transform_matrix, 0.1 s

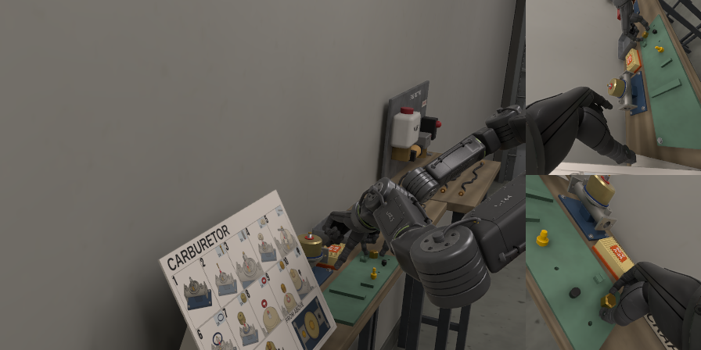R 497 -205 16, 0 1 -100, 94 34 0, 15, tips 13 20 104, 13 58 105, 5 37 62, -8 33 55, -18 33 50. L 496 129 128, 44 13 -89, -52 84 -14, 52, tips 13 4 104, 12 -83 106, 5 -37 62, -8 -33 55, -18 -33 50. Base. Camera 95 1419 661, 39 -88 -27, -91 -42 5
right matrix: -0.342 0.940 -0.002 0.497 0.940 0.342 0.007 -0.205 0.007 0.000 -1.000 0.016; gripper: 0.015; thumb: 0.013 0.020 0.104; index: 0.013 0.058 0.105; middle: 0.005 0.037 0.062; ring: -0.008 0.033 0.055; little: -0.018 0.033 0.050
left matrix: -0.732 -0.524 0.436 0.496 -0.526 0.841 0.128 0.129 -0.433 -0.136 -0.891 0.128; gripper: 0.052; thumb: 0.013 0.004 0.104; index: 0.012 -0.083 0.106; middle: 0.005 -0.037 0.062; ring: -0.008 -0.033 0.055; little: -0.018 -0.033 0.050
base: 0.000 0.000 0.000

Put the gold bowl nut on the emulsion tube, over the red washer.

right gripper: 0.009; thumb: 0.013 0.024 0.104; index: 0.013 0.053 0.105; little: -0.018 0.033 0.051
left thumb: 0.013 0.004 0.105; index: 0.013 -0.083 0.106; little: -0.017 -0.033 0.051
